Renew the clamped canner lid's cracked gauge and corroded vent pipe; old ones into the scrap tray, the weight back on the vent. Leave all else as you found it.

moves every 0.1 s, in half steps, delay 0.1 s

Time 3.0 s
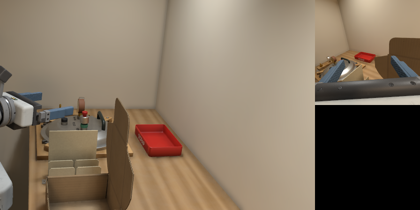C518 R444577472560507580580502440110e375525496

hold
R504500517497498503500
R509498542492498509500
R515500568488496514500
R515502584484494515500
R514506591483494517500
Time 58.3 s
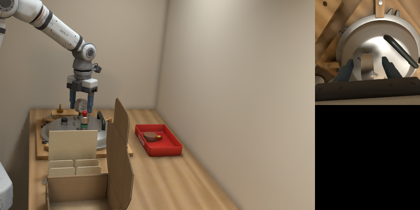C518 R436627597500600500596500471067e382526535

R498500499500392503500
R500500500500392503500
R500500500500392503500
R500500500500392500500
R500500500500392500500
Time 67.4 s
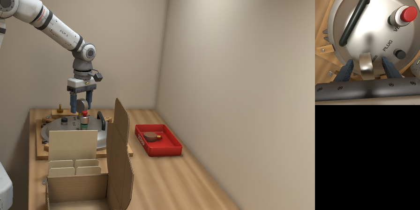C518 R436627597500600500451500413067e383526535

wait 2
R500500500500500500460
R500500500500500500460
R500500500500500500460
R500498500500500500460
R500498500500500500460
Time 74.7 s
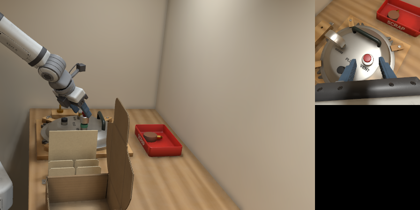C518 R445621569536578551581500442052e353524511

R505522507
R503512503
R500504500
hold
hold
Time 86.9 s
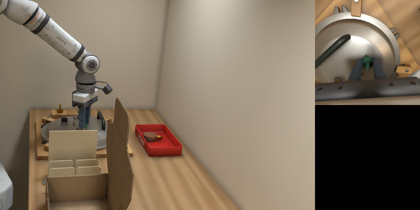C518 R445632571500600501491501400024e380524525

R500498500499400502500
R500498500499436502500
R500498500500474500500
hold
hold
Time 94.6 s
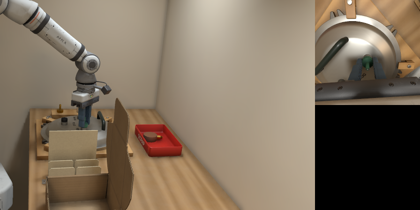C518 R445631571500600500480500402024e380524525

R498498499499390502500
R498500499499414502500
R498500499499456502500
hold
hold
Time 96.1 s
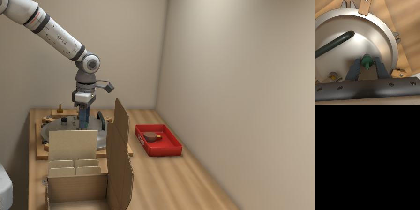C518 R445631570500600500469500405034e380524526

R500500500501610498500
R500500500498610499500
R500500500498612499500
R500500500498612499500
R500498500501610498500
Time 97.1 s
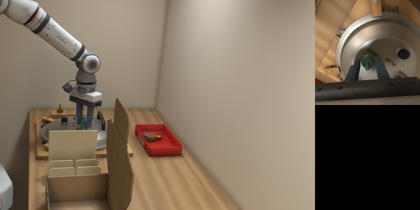C518 R445631571500600500420500560034e380524526

R500500500501610498500
R500500500501610498500
R500500500500612500500
R500500500498612499500
R500498500498610499500
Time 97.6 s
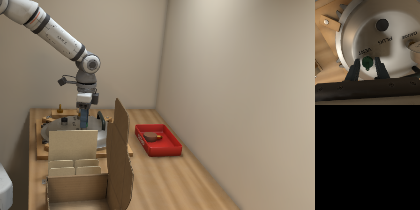C518 R445631570500600500508500600034e380524526

R500498500500610497500
R500500500501602498500
R498500499501566498500
R500500500500526500500
hold
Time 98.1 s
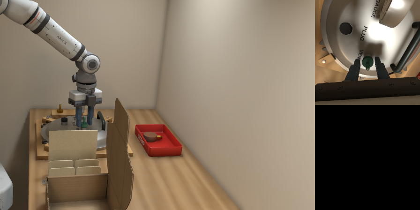C518 R445631570500600500576500565034e380524525

hold
R498500499500500500465
hold
R500500500
hold
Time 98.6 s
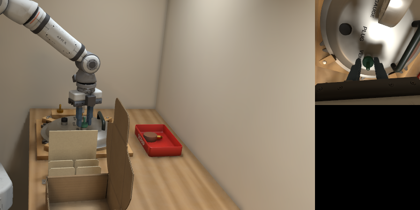C518 R445631571500600500577500564025e380524526

hold
hold
R498500499500492500500
R498500499500454500500
R498500499499414502500
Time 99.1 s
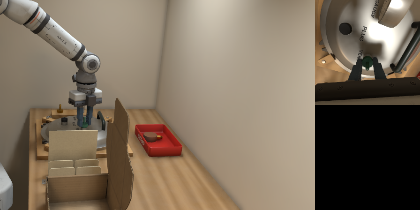C518 R445631571500600500573500568024e380524525

R498500499500394503500
R498500499500390503500
R498500499499390502500
R498500499499388502500
R498500499499388502500
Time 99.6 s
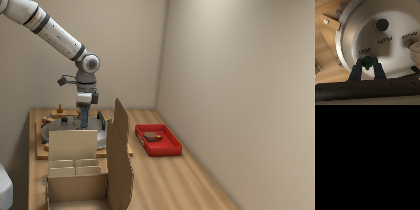C518 R445631571501600500476500597024e380524525

R498500499499390502500
R498500499497390503500
R498500499497390503500
R498500499499390502500
R498500499500390503500
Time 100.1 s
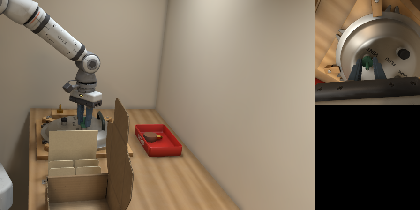C518 R445631571501600500406501533024e380524525

R498500499500388503500
R498500499500388503500
R498500499499390502500
R498500499499390502500
R498500499499390504500
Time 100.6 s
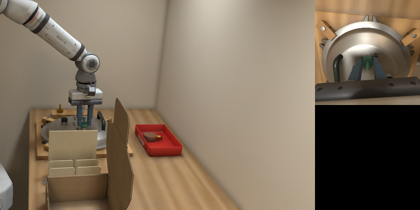C518 R445631571501600500421501438024e379524525

R498500499499390504500
R498500499497390503500
R498500499499390502500
R498500499499388502500
R498500499499396502500
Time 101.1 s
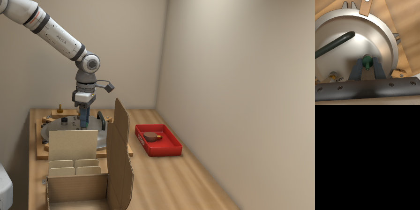C518 R445631571501600501499501400024e380524525

R498500499499434502500
R498500499499474502500
hold
hold
R498500499499502502510
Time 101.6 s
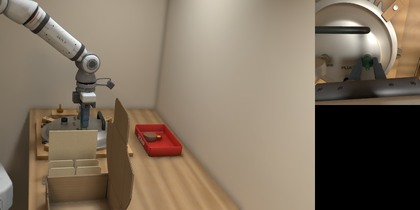C518 R445631571501600501539500408024e379524525

hold
hold
hold
R500498500500508500500
R500498500500544500500
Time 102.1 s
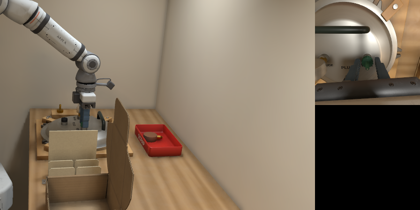C518 R445631570500600500536500407034e380524525

R500500500498584499500
R500500500498606499500
R500500500500610497500
R500500500500610497500
R500500500500610500500
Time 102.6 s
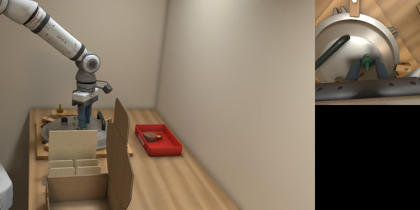C518 R445631570500600500460500408034e380524525

R500500500500610500500
R500500500500612497500
R500500500500612497500
R500498500500610500500
R500500500500610500500
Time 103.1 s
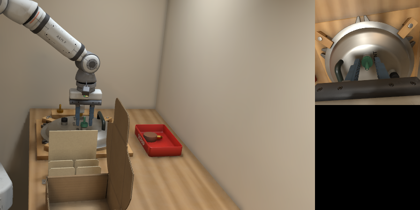C518 R445631570500600500401500485034e380524525

R500500500498610499500
R500500500500610497500
R500500500500610497500
R498500499500610500500
R500500500500610500500
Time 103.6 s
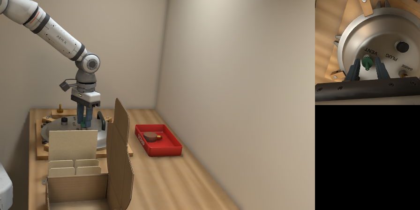C518 R445631570500600500441500581034e380524525

R500500500501610498500
R500500500500610497500
R500498500498612499500
R500498500500612500500
R500500500501610498500
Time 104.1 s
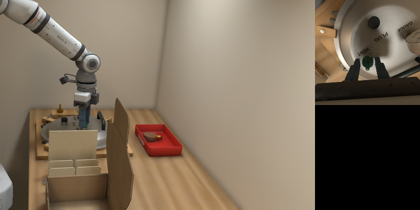C518 R445631571500600500537500593034e380524526

R500500500500602497500
R500500500498566499500
R500500500500526500500
hold
hold
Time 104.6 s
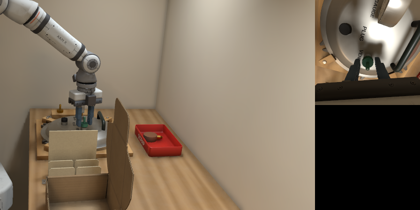C518 R445631570500600500576500564034e380524525

R500500500500500500465
hold
hold
hold
hold
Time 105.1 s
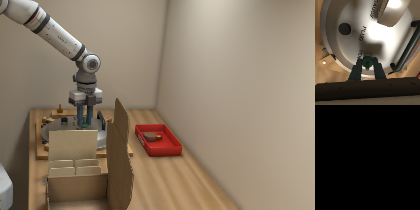C518 R445631571500600500576500564024e380524525

hold
R498500499500476500500
R498498499500432500500
R498498499499400502500
R498498499500390503500
R498498499500390503500
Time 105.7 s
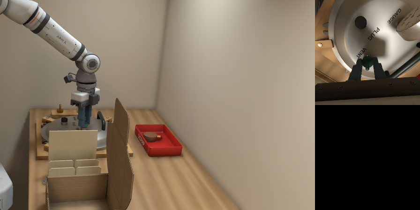C518 R445631571500600500535500593024e380524525

R498498499499390502500
R498498499499388502500
R498498499500388503500
R498498499499388502500
R498498499499388502500
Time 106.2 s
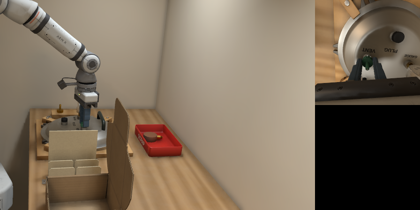C518 R445631571500600500433500574024e379524525

R498498499499390502500
R498498499499390502500
R498498499499388502500
R498498499499388502500
R498498499497388503500
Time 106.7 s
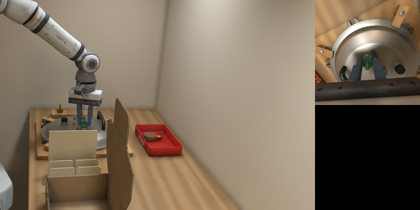C518 R445631571501600501401501484024e379524525

R498498499497390503500
R498498499499390504500
R498498499500390503500
R498498499500388503500
R498498499499388502500
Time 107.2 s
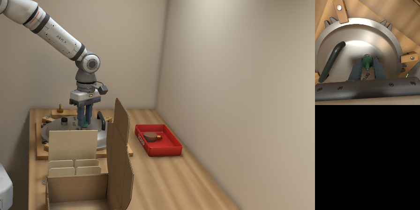C518 R445631571500600501461501408024e379524525

R498498499499390502500
R498498499499390502500
R498496499499414502500
R498490499499456502500
R500490500
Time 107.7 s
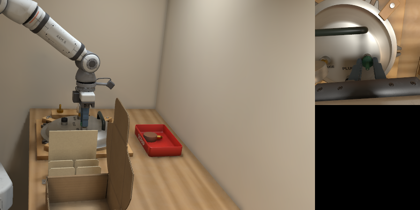C518 R445630571500600500536500407024e379524525

R500492500
R500498500500500500500
hold
hold
R504470501
R516444503501502496500
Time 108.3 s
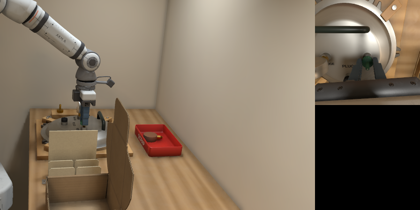C518 R445629570500600500538500408024e378524524

R549446505502506486500
R584468509504512477500
R606488515506514471500
R612498515508514467500
R612504515507514464500
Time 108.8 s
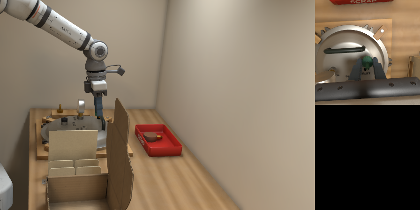C518 R463619573517598503530498405024e382525526

R614504514507514464500
R614504514508514467500
R614502514508514467500
R614502514509514465500
R612502515507514464500
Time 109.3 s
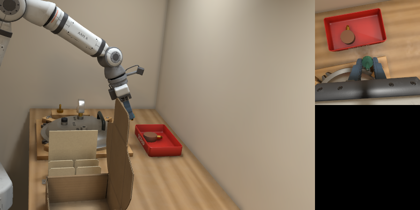C518 R493620577546589505516497401024e395529533

R607508514508512467500
R599514514506512468500
R572532509504508477500
R542544507503504487500
R516534503502502494500
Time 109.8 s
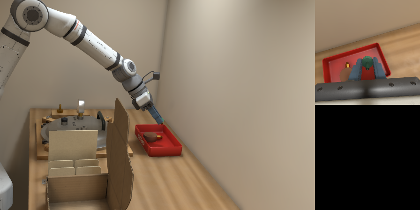C518 R516625580566575503506499400024e408535539

R504512501
hold
hold
R500528500
R501554498
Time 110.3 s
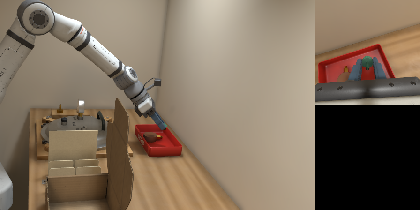C518 R518628580567574503505500400024e410536540

R501570498
R501562498501500498500
R500550500
R500538500
R500526500
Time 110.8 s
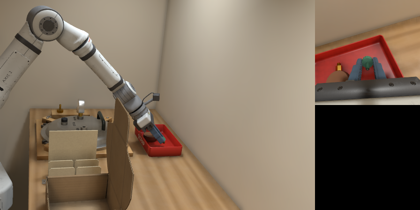C518 R518644580568573504505500400024e417541544

R500518500
R500510500
hold
hold
R498502499500500500519
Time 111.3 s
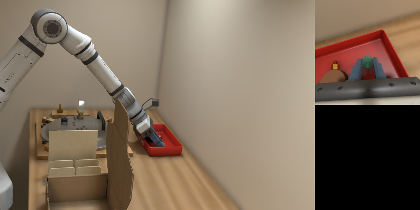C518 R518647580568573504505500400024e418542544

hold
hold
hold
hold
hold
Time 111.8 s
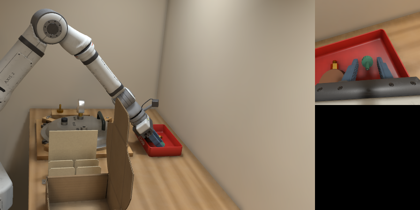C518 R518647580568573504505500400043e418542544

hold
hold
R500466500
R499432502499500502500
R490404505499498502500
R477402512498494506500
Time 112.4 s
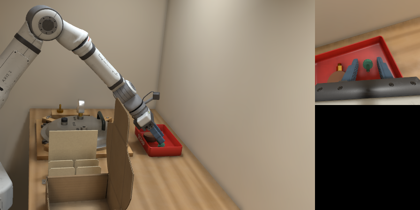C518 R517636580568574504505500400043e412538542

R453410523495490509500
R432426536494486513500
R411454548491482516500
R403478551490480518500
R396494553491478519500
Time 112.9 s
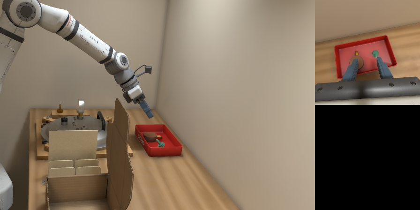C518 R499619590558581507519495402043e397530538

R395500554491478519500
R395504554490478521500
R395506554490478521500
R396504553490478521500
R395504552490478521500
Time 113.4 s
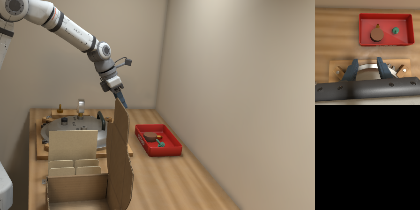C518 R471620603541590510539492408043e388528538

R395504552490478521500
R395504552491478519500
R396502553491478519500
R396504553490478521500
R396504553489478519500
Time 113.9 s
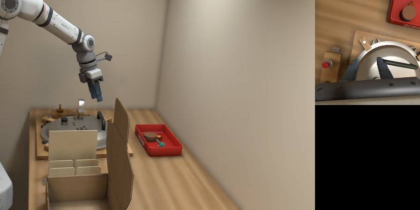C518 R443620617523597509558493419043e382527541

R395504552489478519500
R395502552490480521500
R396504553491480519500
R402518550491480519500
R412534543491482516500
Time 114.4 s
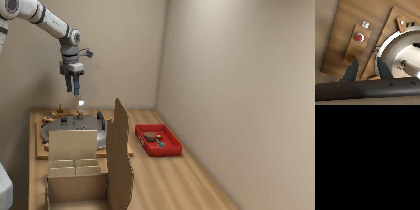C518 R416621630506600503574497433043e380529549

R441552528495488512500
R468560515498494506500
R489542504499498504500
hold
hold
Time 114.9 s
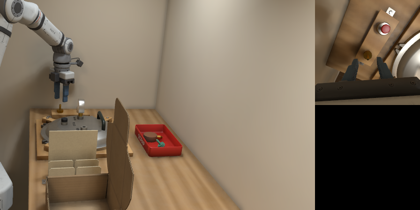C518 R407632634500600500578500437043e380532556

hold
R497526497
R495550493
R497554495
R497542497
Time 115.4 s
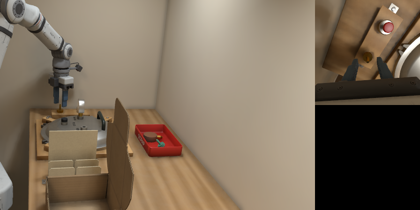C518 R407640633500600500578500437043e381533558

R498530499
R500522500
hold
R500504500
hold
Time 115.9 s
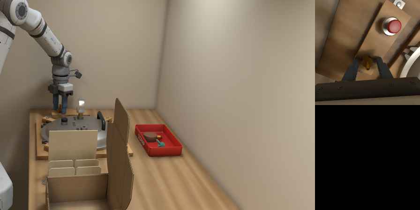C518 R406645633500600500578500437043e382535560

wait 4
R501498498500500500460
R501498498500500500460
R500500500500500500460
R500500500500500500460
hold
hold
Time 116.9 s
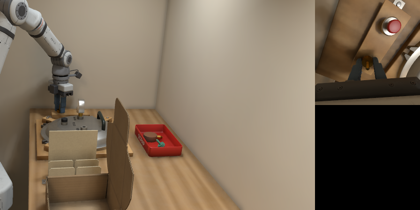C518 R407644633500600500578500437025e382535560

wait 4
R500486500
R500468500
R501448498
R503436497
R508420488500502500500
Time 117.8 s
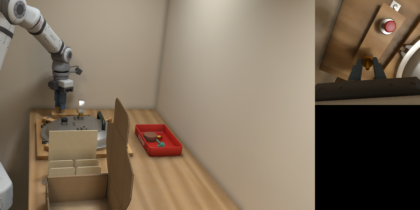C518 R407637633500600500578500437024e380532556

R513408479500506500500
R521408463500510500500
R530416450500512500500
R539430433498514499500
R545446423498518499500
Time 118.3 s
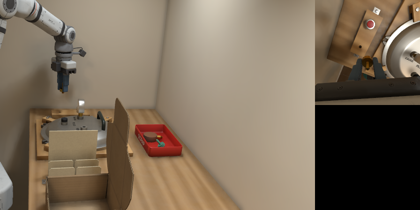C518 R412615624500600501573501432024e377527541

R549466416498520499500
R553480411500520500500
R553490408499520502500
R554496407497522500500
R556500408498522499500
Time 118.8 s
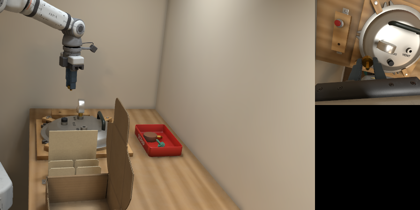C518 R424608604500600501561501421024e375524529

R556500408498522499500
R553502408500520500500
R553510411500520500500
R547532421498518499500
R538556435498514499500
